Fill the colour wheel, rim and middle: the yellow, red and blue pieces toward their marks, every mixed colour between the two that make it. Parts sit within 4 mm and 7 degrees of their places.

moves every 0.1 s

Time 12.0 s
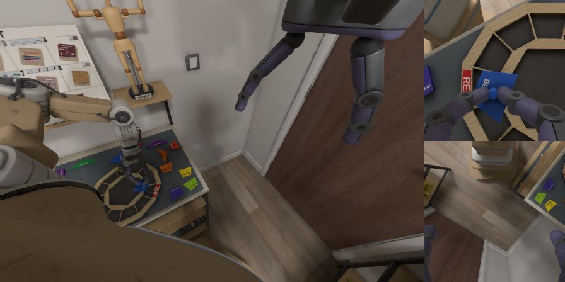C546 R531530289500600500413500549126t500426646i500574647e561483240 L426640321504593463400501491007t500511646i500487646e393542316

L458499472500459500500
L458499472500459500500
L458498473500460501500
L458498472500459501500
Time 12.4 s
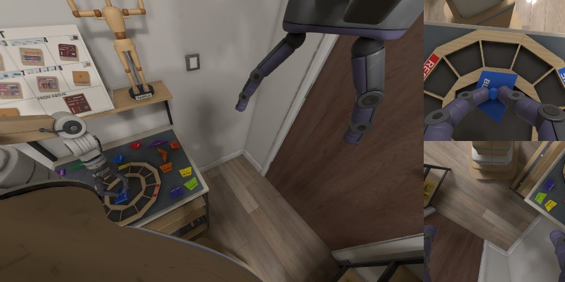C546 R532530289500600499413500549126t500426646i500574647e562483241 L408640310524593472424501435007t500511646i500487646e375543289

L459501472500460500500
L462504473500462500500
L470510478500470500500
L479515485500479500500
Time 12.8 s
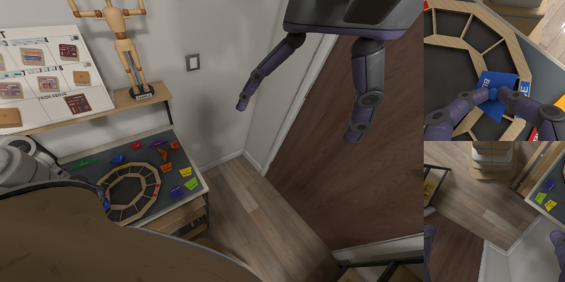C546 R532530289500600500413500550126t500426646i500574647e562483241 L392642301536593489468500405007t500511646i500487646e371543266

L488515491500488501500
L496511496500495501500
L500505498
hold
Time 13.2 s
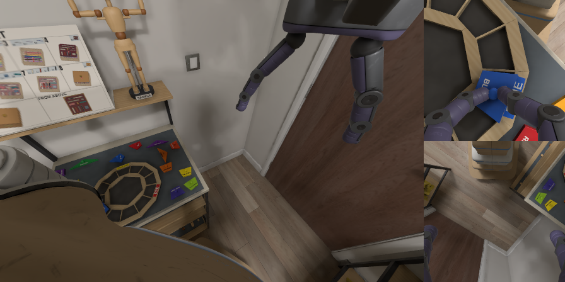C546 R532530289500600500413500549126t500426646i500574647e562483241 L389648298536593492480500402007t500511646i500487646e371546263

hold
hold
L501500498501496499500
L501502499501493499500
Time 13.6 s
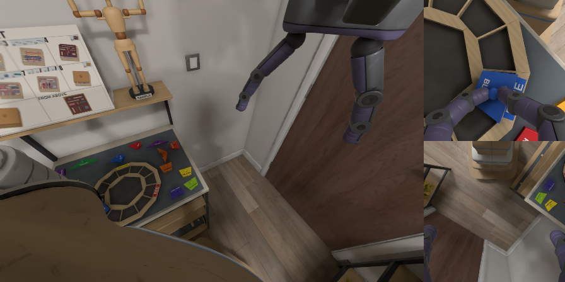C546 R532530289500600500413500549126t500426646i500574647e562483241 L389649298537593494483501401007t500511646i500487646e371546263

L501503499
L501503499500498500500
L501503499
L500503499
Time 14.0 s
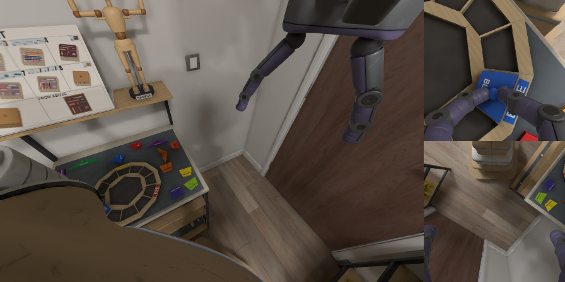C546 R532530289500600500413500550126t500426646i500574647e562483241 L389651299538593496486501401007t500511646i500487646e371548262

L500503498
L500502498
hold
hold
L501499499t500492497i500512495
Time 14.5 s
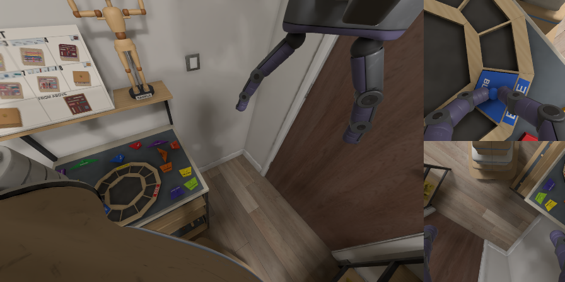C546 R532530289500600500413500549126t500426646i500574647e562483241 L389652298537593496486501401007t500511646i500487646e371548262

Lt500497499i500504499
Lt500501500i500499500
L500497499t500503500i500497500
L498490499500499500500t500505500i500495500
L494482498499496501500t500512500i500489500e500495492
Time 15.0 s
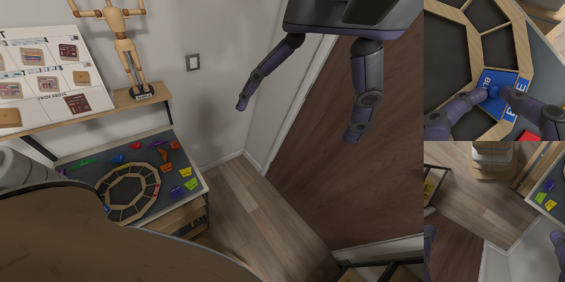C546 R532530289500600500413500549126t500426646i500574647e562483241 L388649298537593496488500401016t500516646i500483646e371547262

L481477497498490504500t500510500i500492500e499491490
L468478497497483506500t500506500
L455485497496475508500i500499500
L448494497495470508500
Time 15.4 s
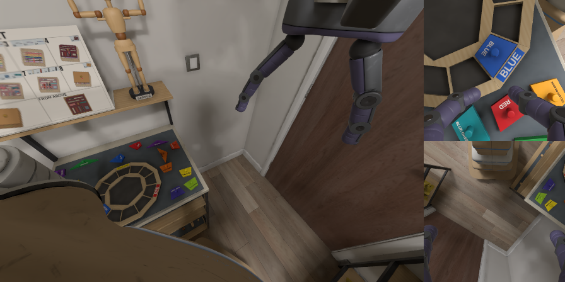C546 R532530289500600500413500549126t500426646i500574647e562483241 L372643298529596501517496402031t500524646i500476646e371544257

L443497498496468509500
L444498498497469509500
L447499497499470508500
L454500497500473507500
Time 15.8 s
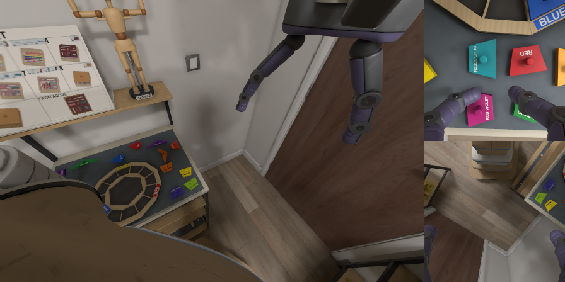C546 R532530289500600500413500549126t500426646i500574647e562483241 L349643298517598508559496419031t500524646i500476646e371544259

L465502498500479506500
L475505499500485505500
L486506498500492503500
L493505499501496502500
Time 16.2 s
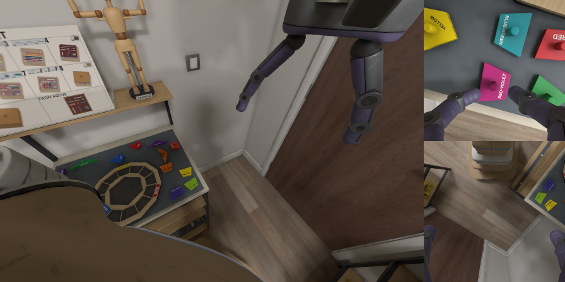C546 R532530289500600500413500549126t500426646i500574647e562483241 L339645298510599510574499432031t500524646i500476646e371548263

L498502499
hold
hold
L501498499
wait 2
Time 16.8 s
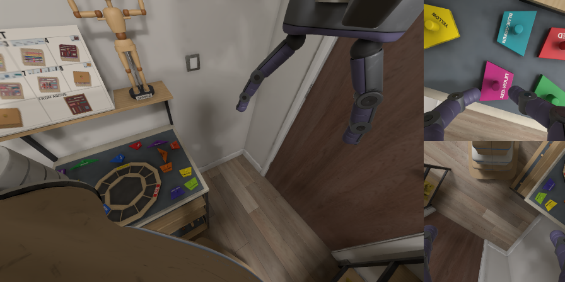C546 R532530289500600500413500549126t500426646i500574647e562483241 L339646298509599511574500433031t500524646i500476646e371548263

hold
L502498499
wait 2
L501499499
hold
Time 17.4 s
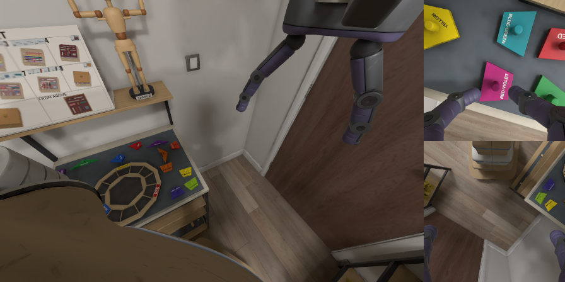C546 R532530289500600500413500549126t500426646i500574647e562483241 L339646298509599511574500433031t500524646i500476646e371548263

L501503498t500495500i500505500
L500512497499499500500
L500516497t500495500i500505500
L501514498t500495500i500505500
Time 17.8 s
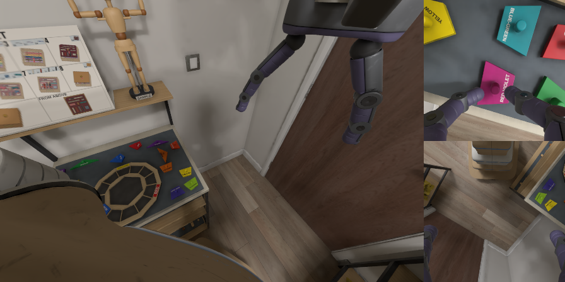C546 R532530289500600500413500549126t500426646i500574647e562483241 L339651298509599510575500433021t500519646i500481646e372552265

L501509498t500495500i500505500
L501505498t500495500i500505500
Lt500495500i500505500
Lt500495500i500505500
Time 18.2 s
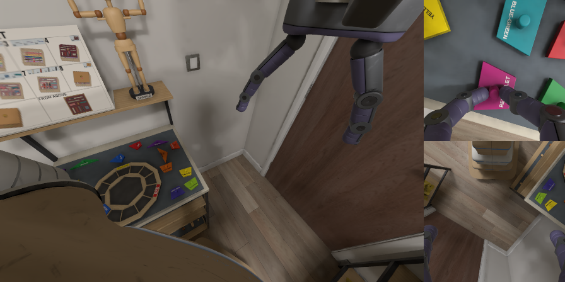C546 R532530289500600500413500549126t500426646i500574647e562483241 L339654297509599510574500433010t500513646i500486647e372554266

Lt500499499i500501499
L501499499t500495498i500507497
L502494499t500491496i500513494
L504483499500502500500t500489495i500516493
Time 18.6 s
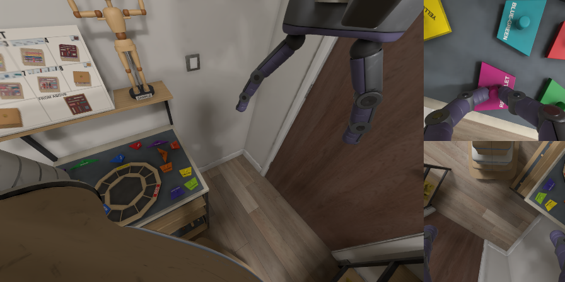C546 R532530289500600500413500549126t500426646i500574647e562483241 L339653298509599510574500433007t500511646i500487646e372554266

L512473499500509500500
L522467501501518500500
L532471503500527499500i500516493
L540483504500534499500
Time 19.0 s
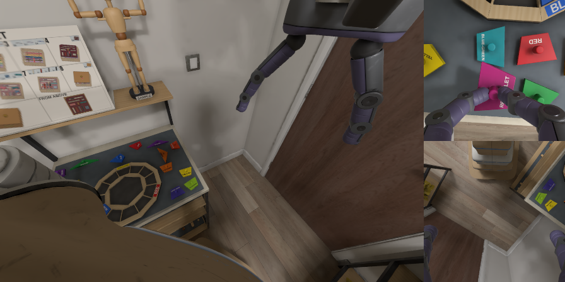C546 R532530289500600500413500549126t500426646i500574647e562483242 L349641299511599506550500414007t500511645i500487646e371544259

L545493505500538499500
L547497506500540499500
L547499506500540499500e498495508
L546499505500540499500e499496512
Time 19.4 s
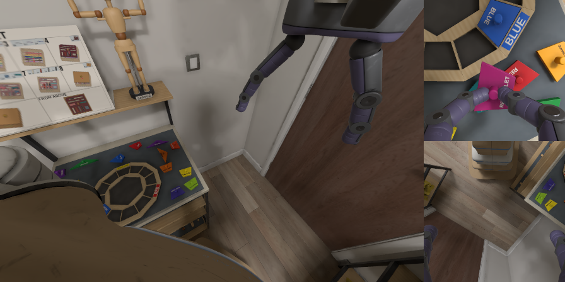C546 R532531289500600500413500549126t500426646i500574647e562483241 L369641301513599499493500400007t500511645i500487646e371539259

L546498505500540499500e499497516
L546498505500540499500
L546498505500539499500
L546499505500538499500
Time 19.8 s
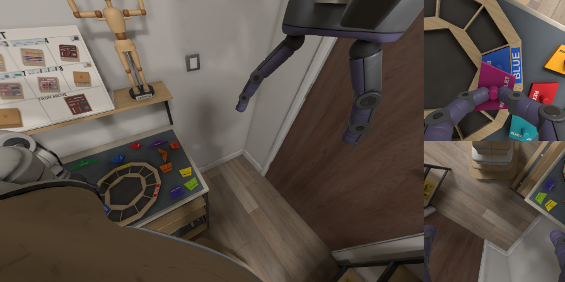C546 R532531289500600500413500549126t500426646i500574647e562483241 L388640303510599492438500421007t500511645i500487646e371537267

L546499505500539499500
L547498505499540500500e504506540
L547498505500540500500e509509544
L547498505500539500500e513509548
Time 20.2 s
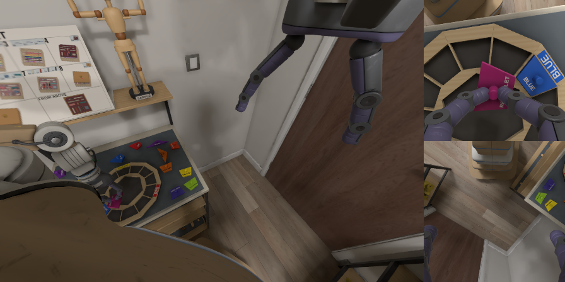C546 R532530289500600500413500549126t500426646i500574647e562483241 L408640305504599487405499470007t500511645i500487646e373539283

L546500504500539499500
L545503504499538499500
L538507502500532500500
L527513501500523500500
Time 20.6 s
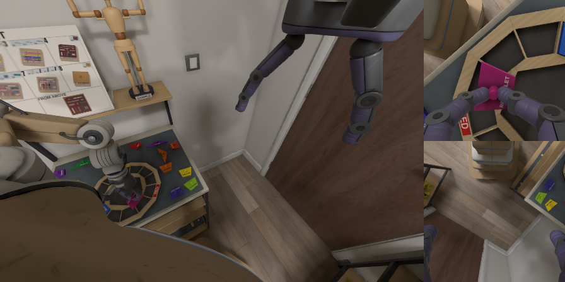C546 R532530289500600500413500550126t500426646i500574647e561483241 L425643307497599486402500521007t500511645i500487646e383543305

L517515500500514499500
L508512500500507499500
L503507499
hold
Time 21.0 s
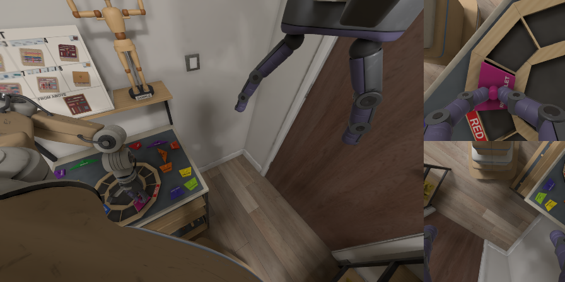C546 R531530289500600500413500549126t500426646i500574647e561483241 L428648307496599486405500530007t500511645i500487646e389546312

hold
hold
L500501499499502501500
L500503500498504501500
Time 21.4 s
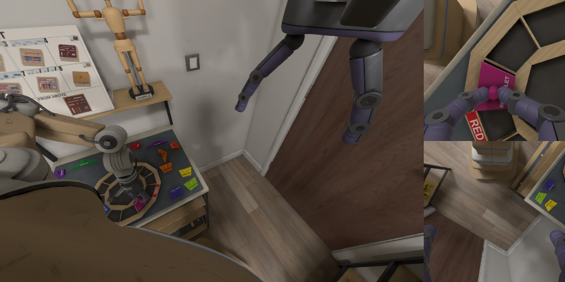C546 R531530289500600500413500549126t500426646i500574647e561483241 L428649308495599485405500532007t500511645i500487646e390547313

L501504500499503501500
L501503499
L500503498
L500503498
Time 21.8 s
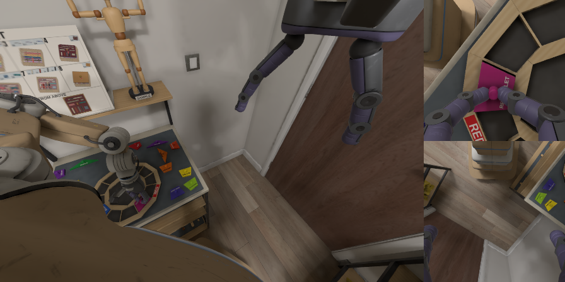C546 R531530289500600500413500549126t500426646i500574647e561483241 L428651307494599485406500534007t500511645i500488646e391548314

L500503499
L501502500
hold
hold
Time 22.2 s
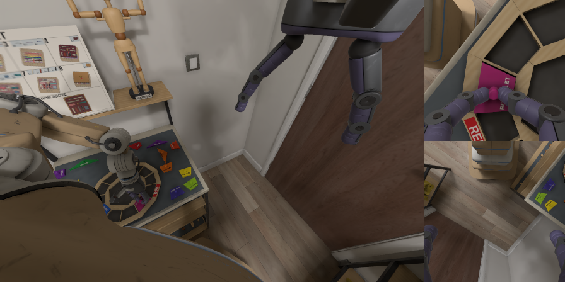C546 R531530289500600500413500549126t500426646i500574647e561483241 L428652308494599485406500534007t500511645i500488646e391548315

L500497500
L500494500
L500492500
L501491499
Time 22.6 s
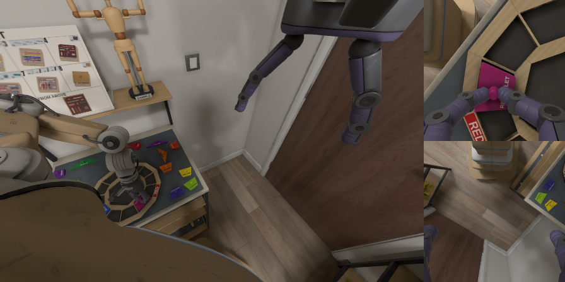C546 R531530289500600499413500549126t500426646i500574647e561483241 L428650308494599485406500534007t500511645i500488646e391547314

L501493498
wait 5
L500499498
hold
hold
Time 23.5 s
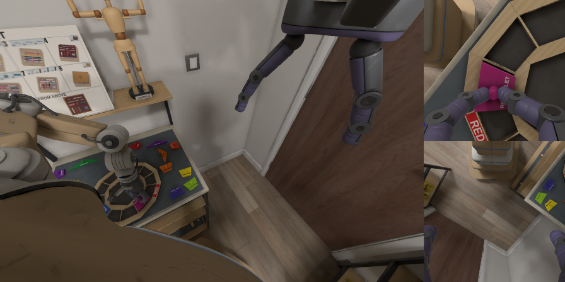C546 R531530289500600500413500549126t500426646i500574647e561483241 L428649308494599485406500534007t500511645i500488646e390547314

L500498499
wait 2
L500500498499501500500
L500501498498501500500
L501502498
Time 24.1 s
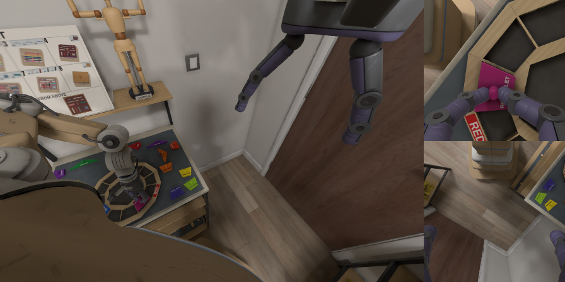C546 R531530289500600500413500549126t500426646i500574647e561483241 L428649307494598483406500535007t500511645i500488646e391547314

L501503499
L501504499
L500503499
L500502498
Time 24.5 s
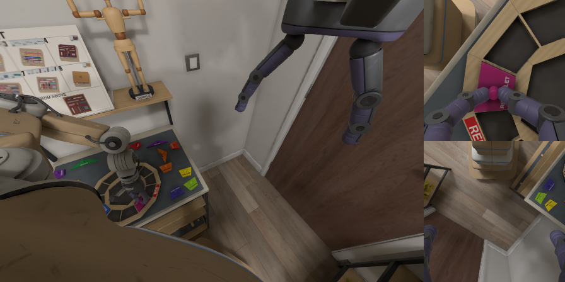C546 R531530289500600500413500549126t500426646i500574647e561483241 L428651307494598483406500535007t500511645i500488646e391548315

L500502498
hold
L501499499
hold
hold
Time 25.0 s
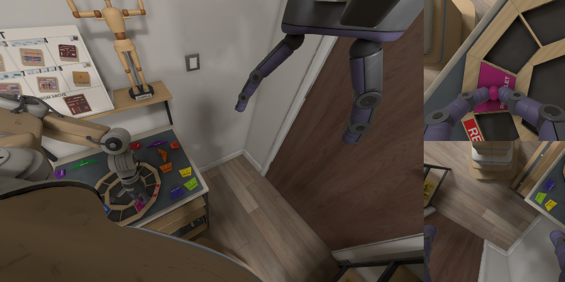C546 R531530289500600500413500549126t500426646i500574647e561483241 L428652307494598483406500535007t500512645i500488646e392548315

Lt500493497i500512495
L501500499t500498499i500504499
L500499499t500501500i500499500
L500497499t500503500i500497500
L501488502500499500500t500505500i500495500
L504478508500498500500t500511500i500489500
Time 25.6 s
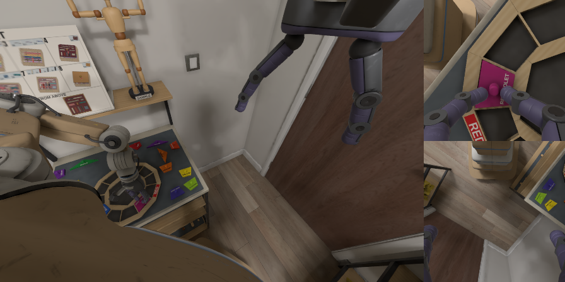C546 R531530289500600500413500549126t500426646i500574647e561483241 L428649309494598483406500534016t500517646i500484646e391548314

L509476523500496501500t500509500i500492500
L513479539501493501500
L517487551501491500500e520494520
L520494558502490500500i500499501
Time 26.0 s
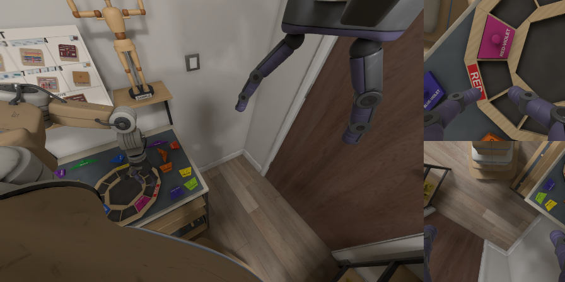C546 R531530289500600500413500549126t500426646i500574647e561483241 L434642327496599483403500523030t500524646i500477646e395545319

L521498561502490500500
L519499556502490500500
L516501547502491500500
L513504535502493500500
